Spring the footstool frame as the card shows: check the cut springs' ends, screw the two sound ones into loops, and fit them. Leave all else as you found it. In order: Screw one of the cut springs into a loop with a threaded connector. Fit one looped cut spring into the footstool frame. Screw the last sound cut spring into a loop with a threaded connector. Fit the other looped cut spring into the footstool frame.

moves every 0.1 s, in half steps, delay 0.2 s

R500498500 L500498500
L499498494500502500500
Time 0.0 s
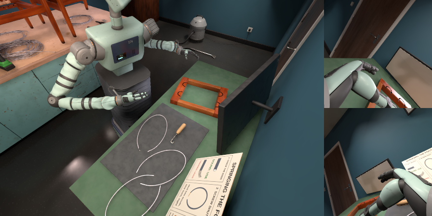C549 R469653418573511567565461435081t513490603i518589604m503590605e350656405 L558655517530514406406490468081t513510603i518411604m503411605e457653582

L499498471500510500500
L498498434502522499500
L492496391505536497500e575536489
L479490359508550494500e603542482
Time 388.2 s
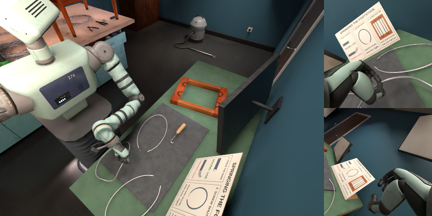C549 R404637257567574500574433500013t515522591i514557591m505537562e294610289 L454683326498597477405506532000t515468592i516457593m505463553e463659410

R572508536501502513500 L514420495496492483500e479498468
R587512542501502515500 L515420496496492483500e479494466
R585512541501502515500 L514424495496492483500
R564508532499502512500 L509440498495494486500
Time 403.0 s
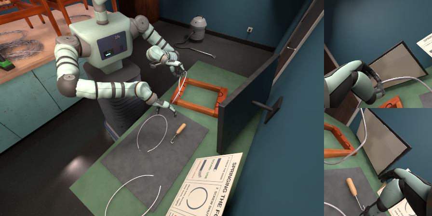C549 R507658383519598495595480475081t513489603i517589604m503590606e408599370 L527631429547579461421557521000t514468592i516457593m505462552e520646508

B499501500
hold
B500501500
hold
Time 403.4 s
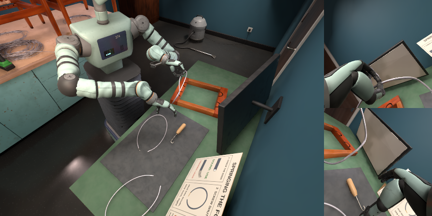C549 R507658384519598494595480475081t513489603i517589604m503590606e408599371 L528631429547579461421557521000t514468592i516457593m505462552e520646508

B498504498
B492515495
B486528491
B483535489
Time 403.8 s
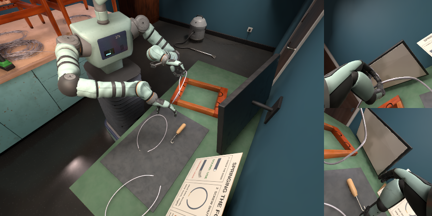C549 R507659384519598495594480474081t513489603i517589604m503590606e408599372 L528631429547579461421557522000t514468592i516457593m505462552e521646509

B483534490
B488524493
B495510496
B499502499
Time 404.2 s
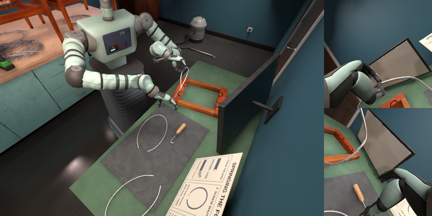C549 R510657399519598493594480472081t513489603i517589604m503590606e410599389 L532631444545579458421557523000t514468592i516457593m505462552e528646522

B499500500
B499501499
B498503499
B497505499
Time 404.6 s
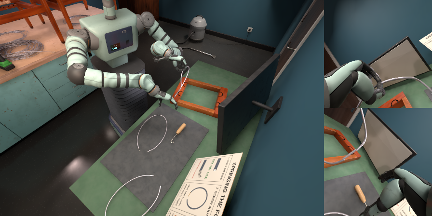C549 R509659397519598494593480471081t513489603i517589604m503590606e409599389 L531632441545579459422557525000t514468592i516457593m505462552e528646521

B497506499
B496506498
B496506498
B496506498
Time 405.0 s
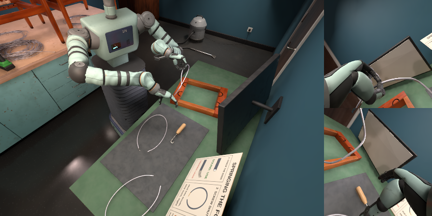C549 R510658401519598493593480471081t513489603i517589604m503590606e410598392 L532631446545579458422557524000t514468592i516457593m505462552e529646524

B495507497
B495508497
B495508498
B494508498
